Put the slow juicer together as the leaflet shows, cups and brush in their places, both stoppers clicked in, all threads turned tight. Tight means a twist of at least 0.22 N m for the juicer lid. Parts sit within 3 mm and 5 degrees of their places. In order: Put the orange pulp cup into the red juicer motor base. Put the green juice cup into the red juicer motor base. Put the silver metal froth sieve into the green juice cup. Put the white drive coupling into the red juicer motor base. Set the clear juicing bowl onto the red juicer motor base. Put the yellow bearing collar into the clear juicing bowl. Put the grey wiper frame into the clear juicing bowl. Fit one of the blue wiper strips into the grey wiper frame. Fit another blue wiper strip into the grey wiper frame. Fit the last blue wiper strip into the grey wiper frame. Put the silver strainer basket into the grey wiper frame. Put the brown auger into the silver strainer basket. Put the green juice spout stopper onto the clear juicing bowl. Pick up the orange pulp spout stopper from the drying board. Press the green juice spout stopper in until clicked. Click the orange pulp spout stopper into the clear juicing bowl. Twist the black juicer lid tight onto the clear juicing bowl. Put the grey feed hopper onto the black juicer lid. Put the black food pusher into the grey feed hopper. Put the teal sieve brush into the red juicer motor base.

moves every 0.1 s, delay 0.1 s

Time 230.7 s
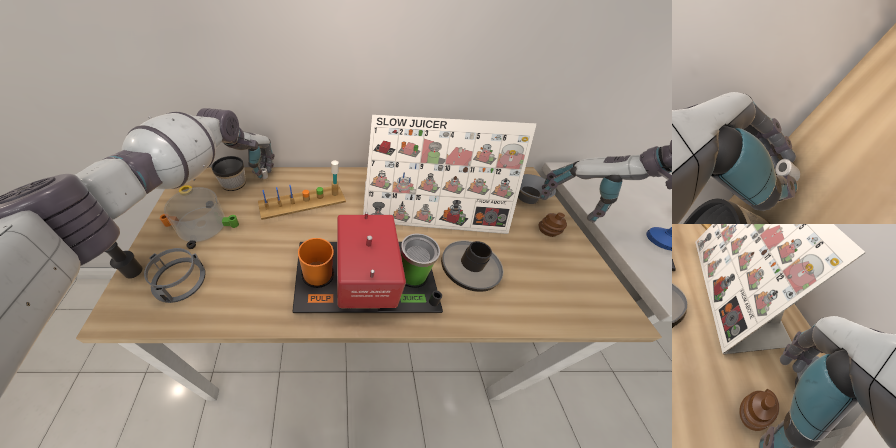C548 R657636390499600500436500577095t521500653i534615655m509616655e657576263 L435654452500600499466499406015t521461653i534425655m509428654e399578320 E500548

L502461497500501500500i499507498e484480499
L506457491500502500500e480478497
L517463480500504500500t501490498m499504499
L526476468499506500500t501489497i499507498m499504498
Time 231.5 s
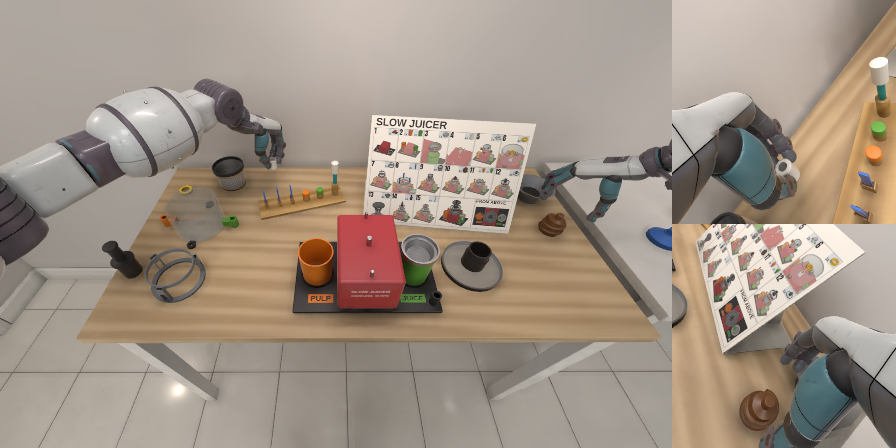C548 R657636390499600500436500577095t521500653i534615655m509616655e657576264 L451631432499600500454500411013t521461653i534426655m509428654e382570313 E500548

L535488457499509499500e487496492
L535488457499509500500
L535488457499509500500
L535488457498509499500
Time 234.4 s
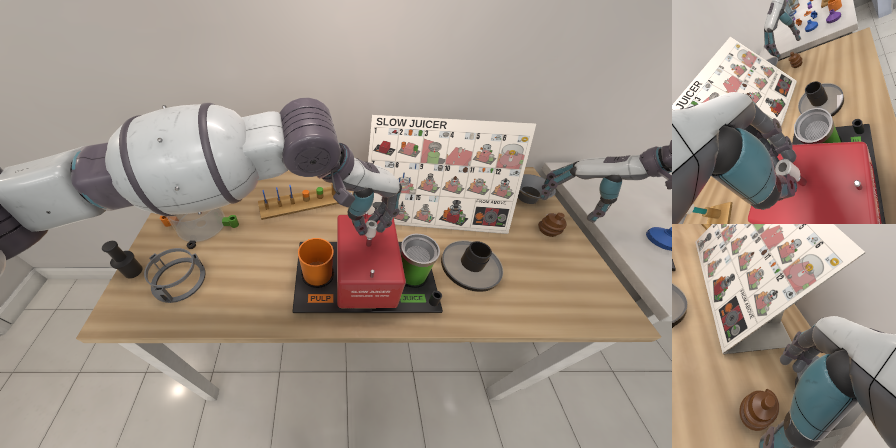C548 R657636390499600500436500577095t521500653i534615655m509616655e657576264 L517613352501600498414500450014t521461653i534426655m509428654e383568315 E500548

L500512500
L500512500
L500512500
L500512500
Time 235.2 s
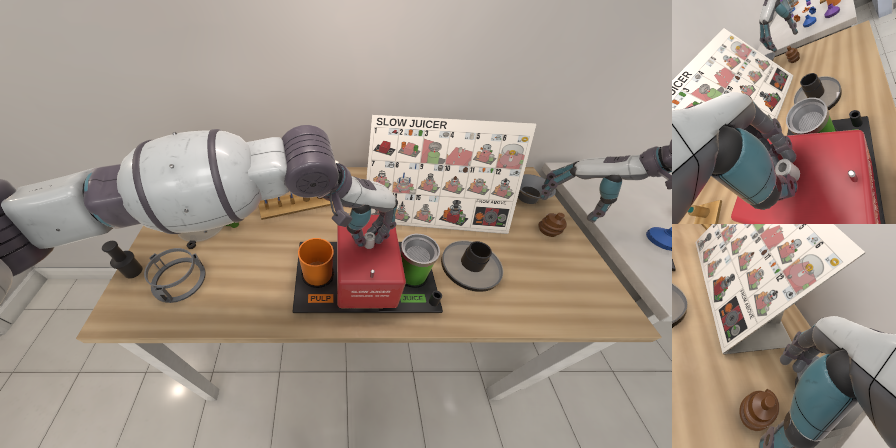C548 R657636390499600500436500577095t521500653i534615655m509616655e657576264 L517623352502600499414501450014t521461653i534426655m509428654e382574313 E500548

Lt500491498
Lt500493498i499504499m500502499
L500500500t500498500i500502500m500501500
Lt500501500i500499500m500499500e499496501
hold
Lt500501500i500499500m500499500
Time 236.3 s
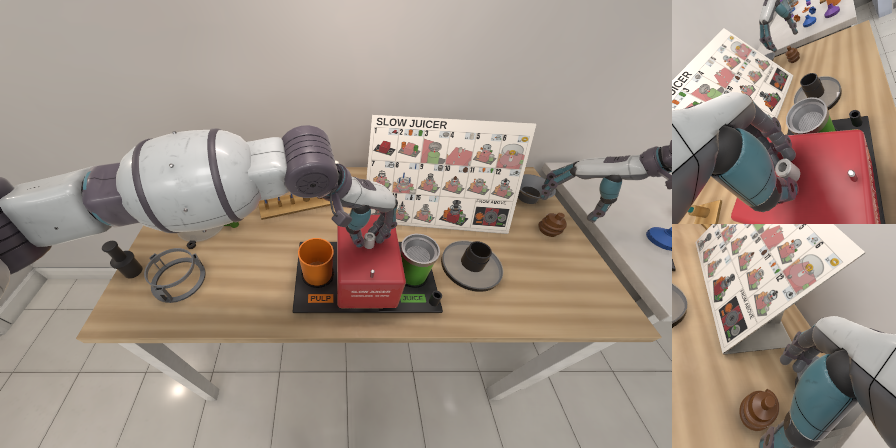C548 R657636390499600500436500577095t521500653i534615655m509616655e657576264 L517623352502600499414501450024t521466653i534421655m509423654e382573313 E500548

Li500497500m500496500
hold
hold
L500499500
hold
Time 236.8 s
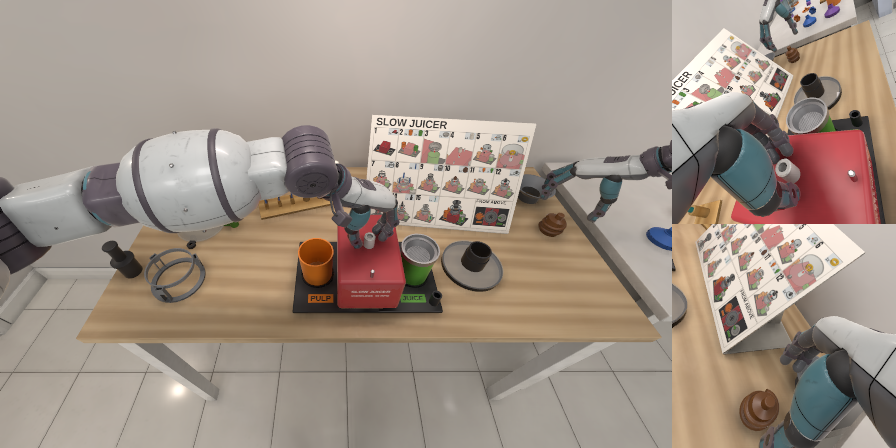C548 R657636390499600500436500577095t521500653i534615655m509616655e657576264 L517622352502600499414501450037t521471653i534414655m509414654e382573313 E500548

L500499500
L500498500
L500491500
L500483500
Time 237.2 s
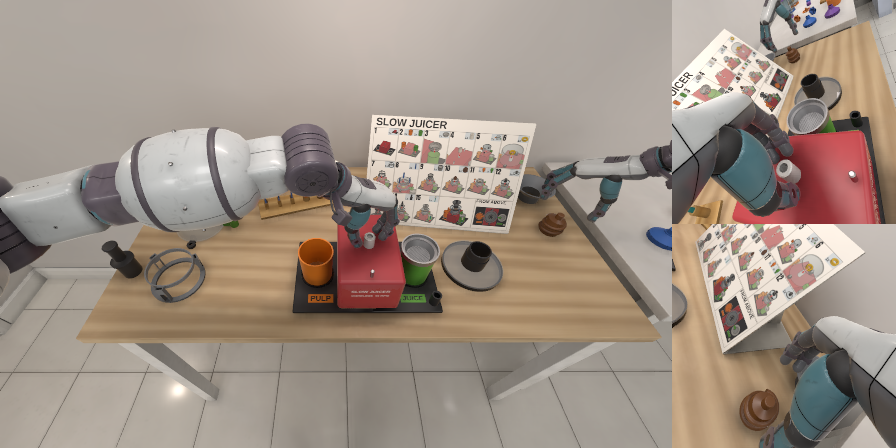C548 R657636390499600500436500577095t521500653i534615655m509616655e657576264 L517621352502600499414501450037t521471653i534414655m509414654e382572313 E500548

L498478501
L494479502
L483487506
L471499511
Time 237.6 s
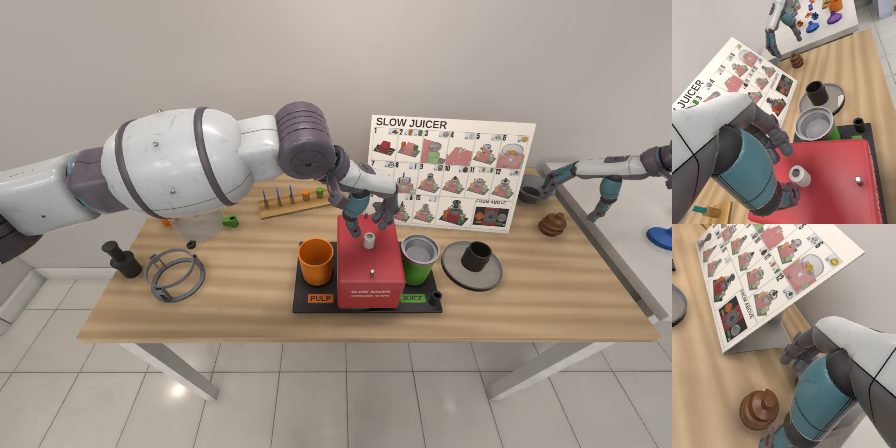C548 R657636390499600500436500577095t521500653i534615655m509616655e656576264 L515613352502600499413501450037t521471653i534414655m509414654e381569314 E500548

L460506515e472495480
L453508517e469493476
L450508518e469494475
L451509518e472497475
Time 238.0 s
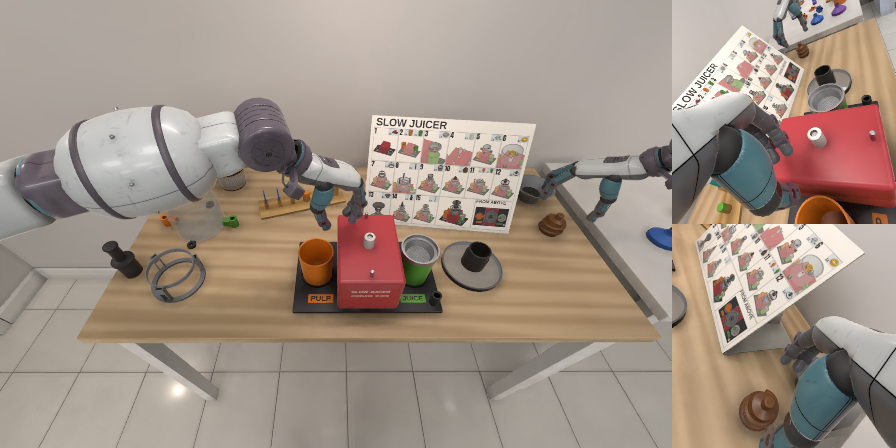C548 R657636390499600500436500577095t521500653i534615655m509616655e657576264 L498615359502600499414501450037t521471653i534414655m509414654e370566306 E500548

L451509518e475497476
L452507519e477495477
L451509518500500501500
L451508518
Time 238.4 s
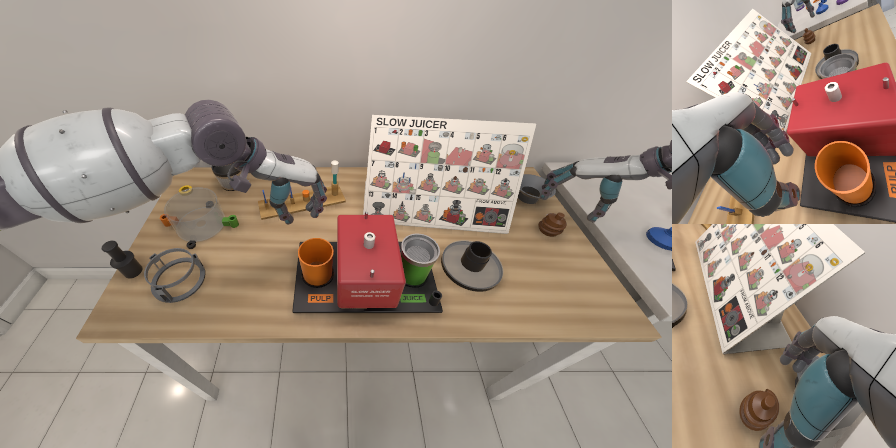C548 R657636390499600500436500577095t521500653i534615655m509616655e657576264 L476619367502600499413501450037t521471653i534414655m509414654e359565295 E500548

L451508518
L451509519
L451509519e488494485
L451508518e489495486
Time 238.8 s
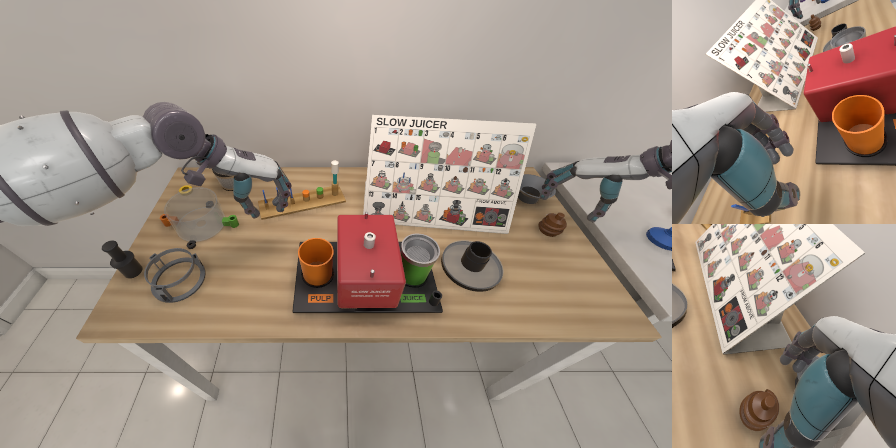C548 R657636390499600500436500577095t521500653i534615655m509616655e657576264 L455622375502600499413501450037t521471653i534414655m509414654e351564286 E500548

L451507518500500501500e491498487
L451509517e493501489
L451508519e495500492
L451509518e495500492
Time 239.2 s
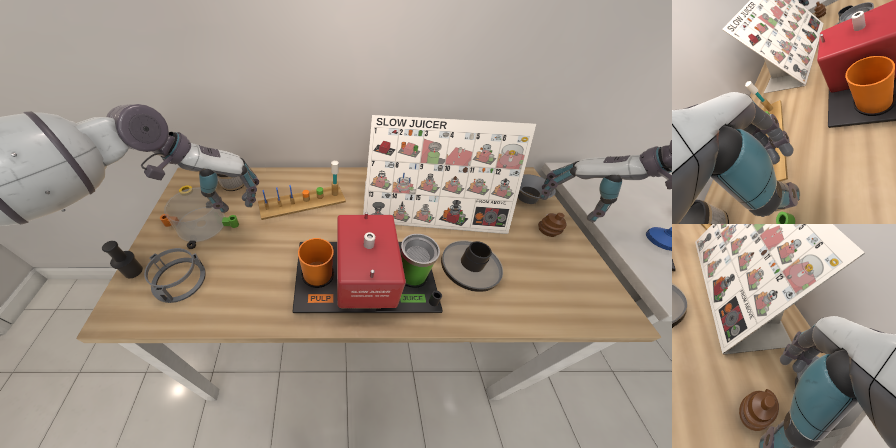C548 R657636390499600500436500577095t521500653i534615655m509616655e657576264 L434626382501600499413501450037t521471653i534414655m509414654e347563280 E500548

L451508518e497500495
L451509518e498501496
L452508518501500501500
L455508517
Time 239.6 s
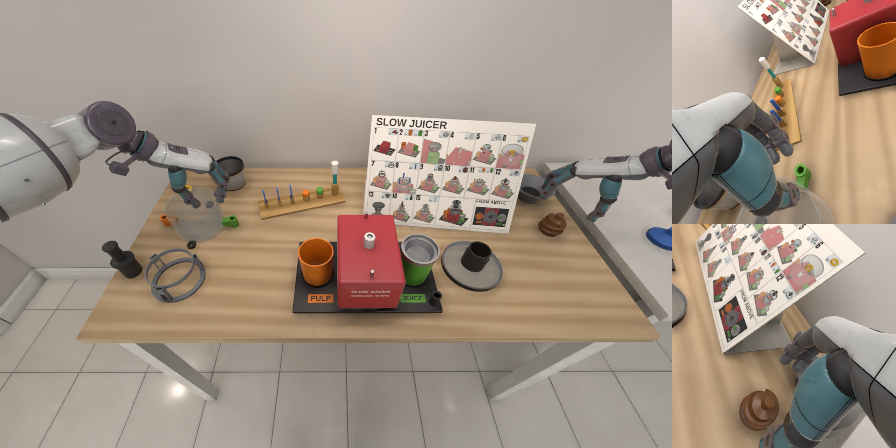C548 R657636390499600500436500577095t521500653i534615655m509616655e657576264 L412630390501600499413501450037t521471653i534414655m509414654e346564278 E500548

L465506513
L476504509
L488502505
L496500502
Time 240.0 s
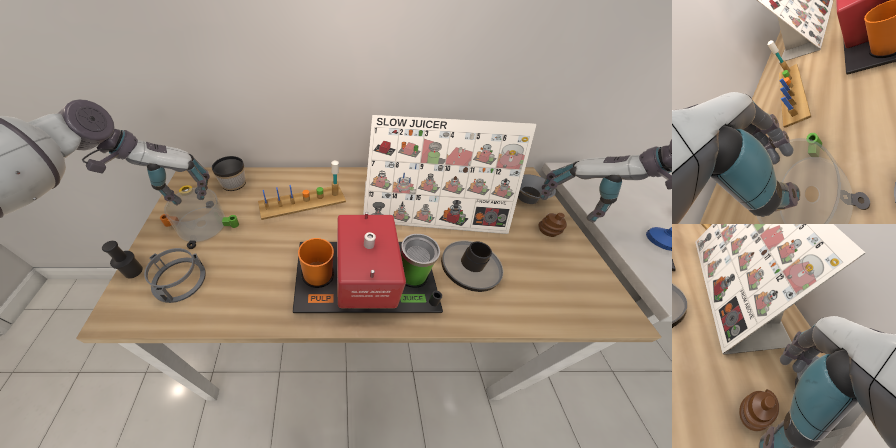C548 R657636390500600500436500577095t521500653i534615655m509616655e657576264 L399632395501600500413501450037t521471653i534414655m509414654e346565278 E500548

hold
hold
Li500499500
Lt500508502i500488500m500495501
Lt498531501i500468497m500476500
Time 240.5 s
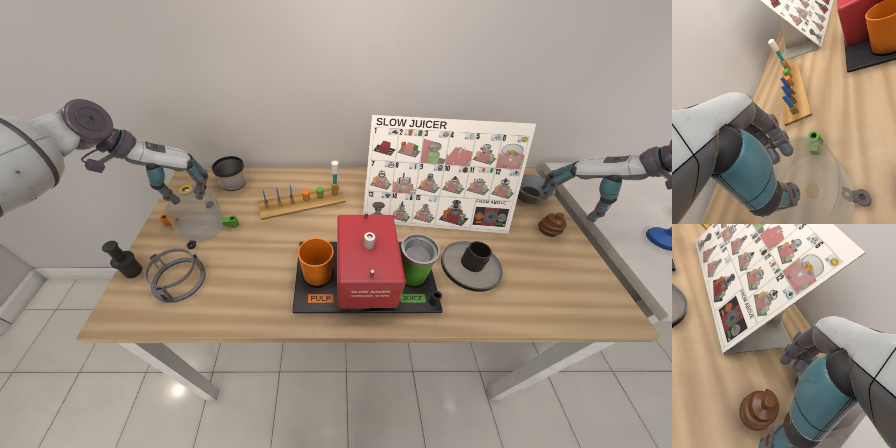C548 R657636390499600500436500577095t521500653i534615655m509616655e657576264 L398632395500600500413500450037t521471653i534414655m509414654e347565279 E500548

Lt499551493i498447488m499454493
Lt500560478i496444479m497440482
Lt499542479m497451478
Lt498523483i498479486
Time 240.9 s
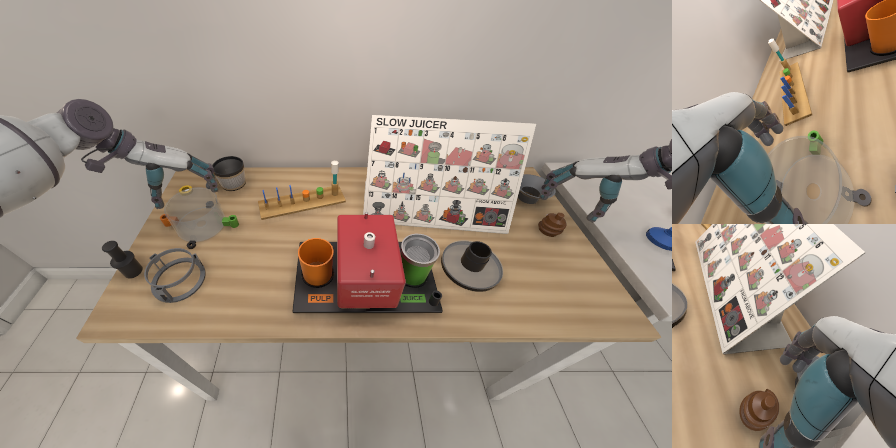C548 R657636390499600500436500577095t521500653i534615655m509616655e657576264 L398632395500600500413500450119t520521648i532361645m508368648e346565278 E500548

Lt502508492m499489491
hold
Lt502501498m500499499
hold
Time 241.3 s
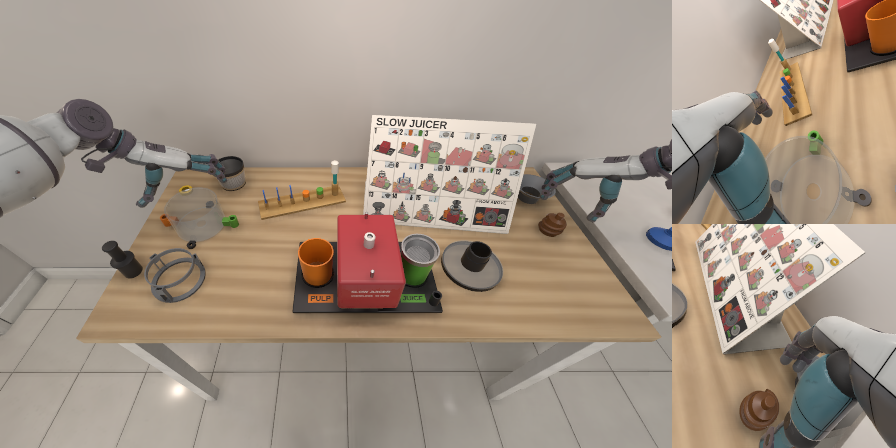C548 R657636390499600500436500577095t521500653i534615655m509616655e657576264 L398632395500600500413500450119t521544631i530341631m506340631e347565278 E500548

L500503500t500498501i500503503m500502503
L498509501t500494505i500505505m500506506
L498515502t500491509i500505505m500509509
L498518502t500496504i500506505m500505505
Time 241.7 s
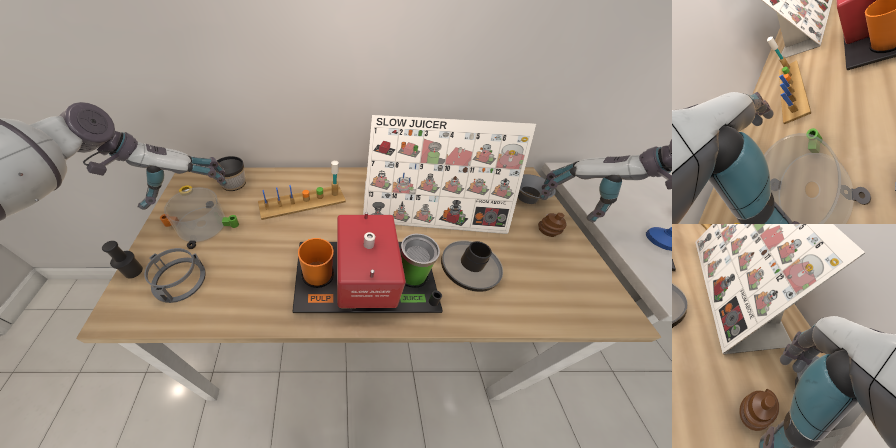C548 R657636390499600500436500577095t521500653i534615655m509616655e656576264 L398634396500600500413500450119t521541633i530344634m506344635e347566279 E500548

L499518501t500497504i500506505m500505504e502503502
L500517499t500498502i500501501m500501500
L501513499t500494503i500503501m500502501
L501508500t500501500i500502501m500501501
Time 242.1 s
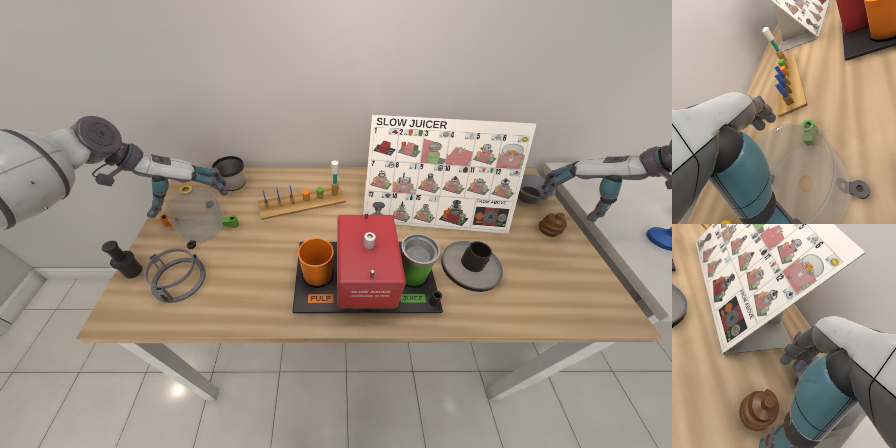C548 R657636390499600500436500577095t521500653i534615655m509616655e657576264 L397642396500600500413500450119t521536639i530349639m506349640e348568279 E500548

Lt500499501i500501501m500500501
Lt500495503i500504503m500502501
Lt500501500i500500501m500500501
Lt500501500m500501501
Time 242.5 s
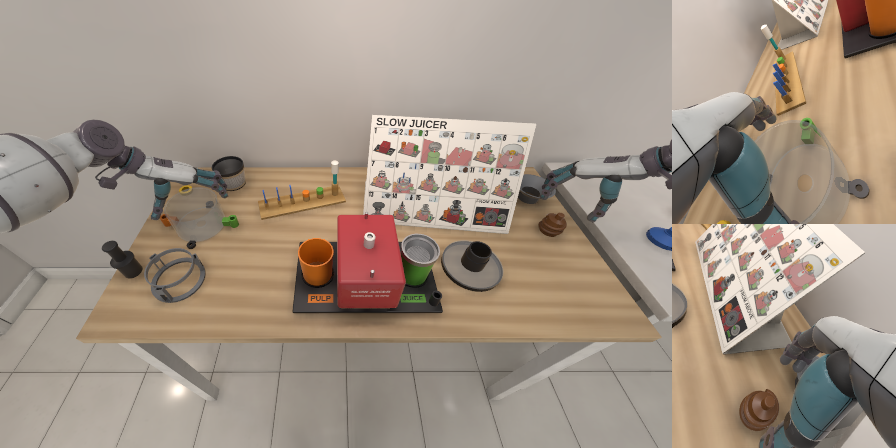C548 R657636390499600500436500577095t521500653i534615655m509616655e657576264 L398643396500600500413500450119t521532641i530352641m506350641e348569280 E500548

Li500500501m500501501
Lt500496502i500504504m500505504
Lt500492504i500508506m500508506
Lt500490506i500510507m500510508
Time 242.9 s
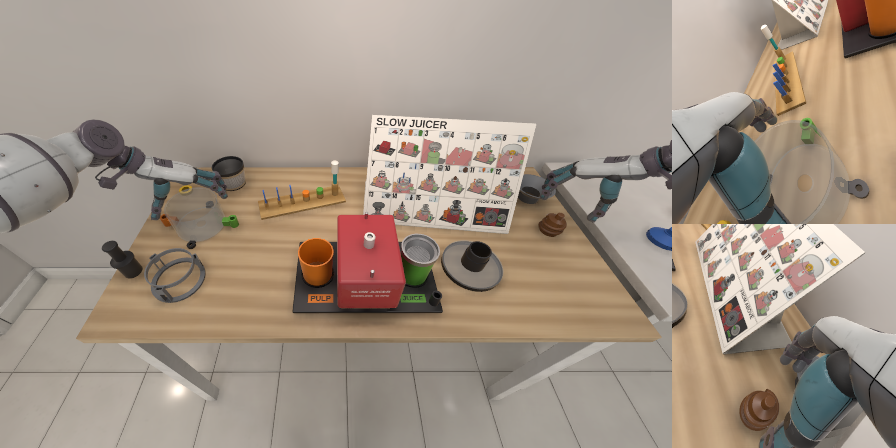C548 R657636390499600500436500577095t521500653i534615655m509616655e657576264 L398643396500600500413500450119t521532642i530353643m506353644e348569280 E500548

Lt500491505i500511507m500511507
Li500511507m500511507
Lt500496502i500502501m500506503
Lt500504498m500506502
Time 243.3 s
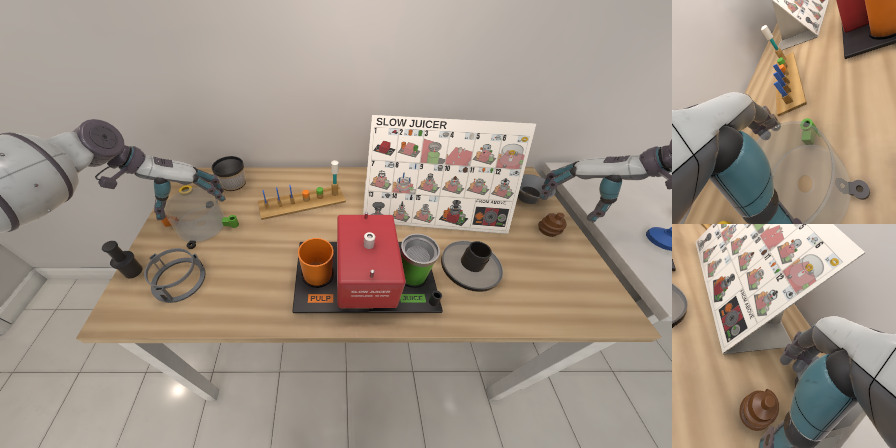C548 R657636390499600500436500577095t521500653i534615655m509616655e656576264 L398642396500600500413500450119t521523647i530362650m506366653e348569280 E500548

Lt500499499i500509503m500502499
Lt501491502i500514505m500505500
Lt500482505i500518506m500507501
L499497499m500507501
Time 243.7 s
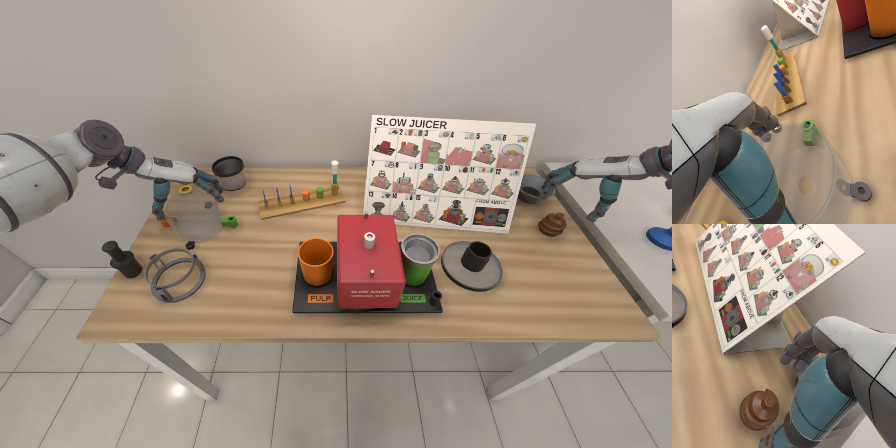C548 R657636390499600500436500577095t521500653i534615655m509616655e657576264 L398643396501600500413501450119t522522647i530366651m506369653e348569280 E500548

L500487500i499517505
L500473501t500487503i499519506m500508501
L500455501t499488502
L501446499e494479499
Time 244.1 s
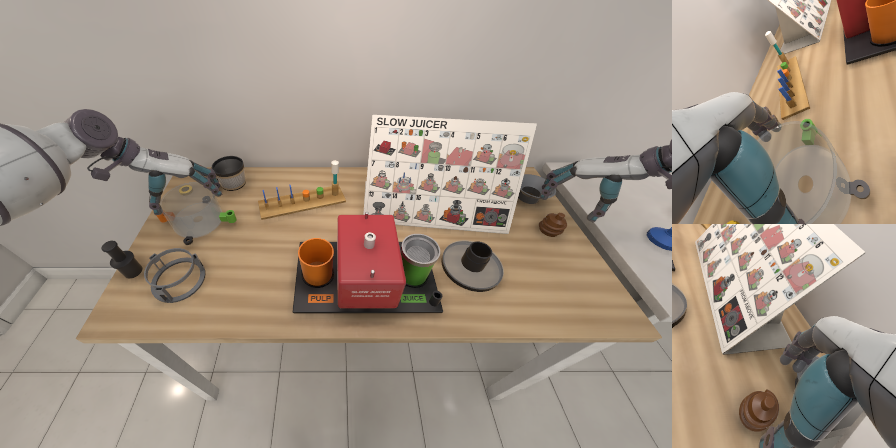C548 R657636390499600500436500577095t521500653i534615655m509616655e657576263 L397635396500600500413500450119t523519648i530363651m506368653e347567279 E500548

L501441500e495477500
L501443499t497489502i499519506m501509501e496479500
L506446498499500500500
L514454495
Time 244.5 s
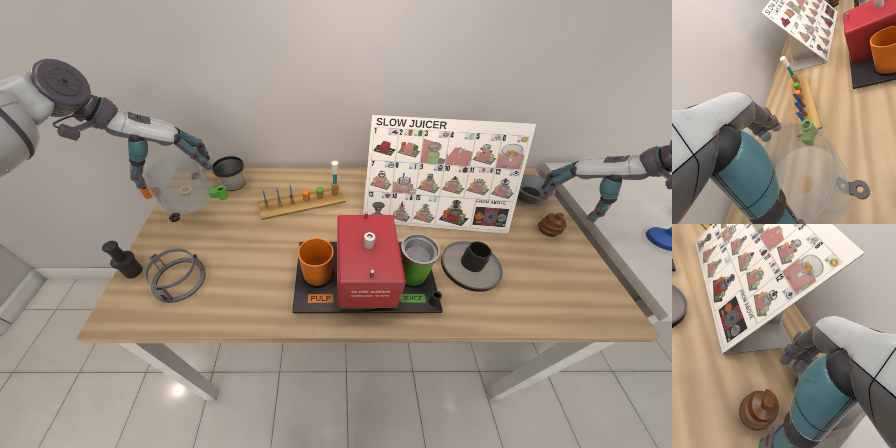C548 R657636390499600500436500577095t521500653i534615655m509616655e657576264 L398611396500600500413500450119t522519648i530363650m506368653e345558278 E500548

L529468490i499521506
L542482484
L550491481500500500500e500496501
L552495481t498489502i499519506e501496502
